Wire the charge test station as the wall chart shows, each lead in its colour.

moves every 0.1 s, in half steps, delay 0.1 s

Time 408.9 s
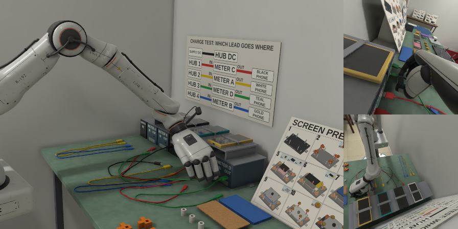C514 R538631533532594511543496410000t525557655i528573657m509561603r486557592l470556583e425513513

Ri502483489m500500495r500500496l501501496
Rt502517491m500500495r500500496
Rr500501496l500501497
Rm500500496r499501496l500501497
Rm500500496r499501496l500501497
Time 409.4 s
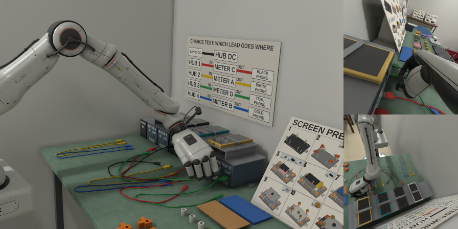C514 R538631533532594511543496410000t525558654i527573656m509561596r486558586l470557577e425513513

Rm500500496r499501496l500501497
R500498500m500501497r500501497l500501497
R502498501r500502497
R504498505m500502498
R505498505m500502498r499502499
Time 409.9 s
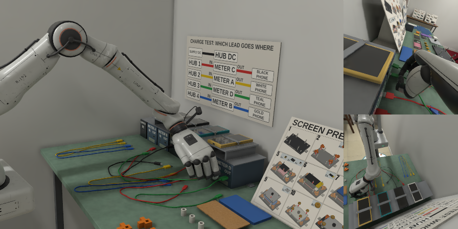C514 R538631533532594511543496410000t525558654i527573656m509562590r486560580l469559573e425513513

R505498505r499502499l500500499
hold
hold
R503492503495500497500
R504490505492500494500
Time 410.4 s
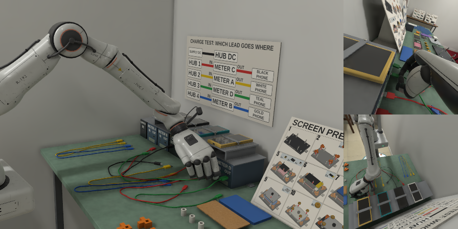C514 R539631533533594509543494410000t524558654i527573657m509564589r485561579l468559572e425514514

R504492507495500495500
R506494507
R508494506
hold
hold
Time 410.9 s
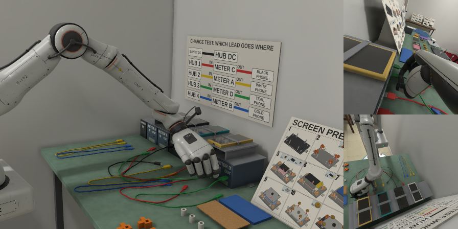C514 R539630534534594507542491410000t524558654i527573657m509564589r485561579l468559572e425515515

hold
hold
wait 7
R502498499
R499498498
R499498498t502510494i502490492m500499504r500499502l501499502
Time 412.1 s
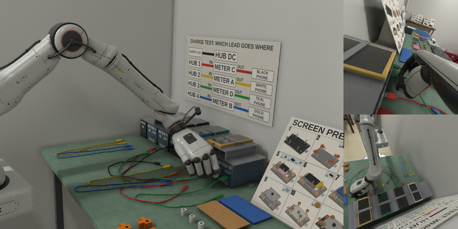C514 R539630533535594507542491410000t524558654i527573657m509564589r485561579l468559572e425514514

Rt501497499i499504498m500499508r500498506l501497508
Rt500489501i498513500m499498514r501495510l501498508
Rt500486502i497514501m499499513r500497511l501498509
Rt501488502i498512501m500500508r500499507
Rt500496500i499504500r500500503l501499504
